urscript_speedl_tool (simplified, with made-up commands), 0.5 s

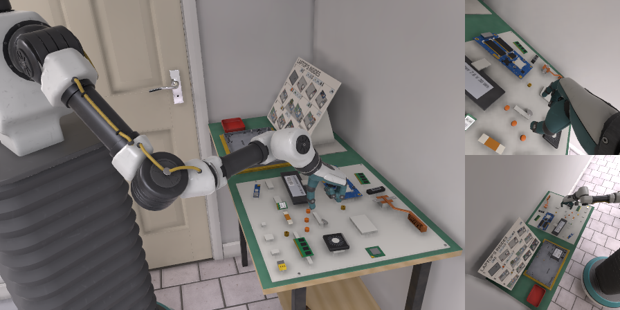R 205 571 809, 0 100 1, 96 0 29, 41, tips 15 9 125, 15 85 125, 6 44 75, -10 40 66, -21 39 59. Base. Camera 642, -3 46 89, 100 7 0

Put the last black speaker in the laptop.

speedl(in_tool([-0.004, 0.015, 0.011, 0.01, -0.01, 0.02]), a=5)
rq_move(146)
set_thumb([0.000, 0.000, 0.000])
set_index([0.000, 0.000, 0.000])
set_middle([0.000, 0.000, 0.000])
set_ring([0.000, 0.000, 0.000])
set_little([0.000, 0.000, 0.000])
set_base([0.157, -0.130, 0.407])
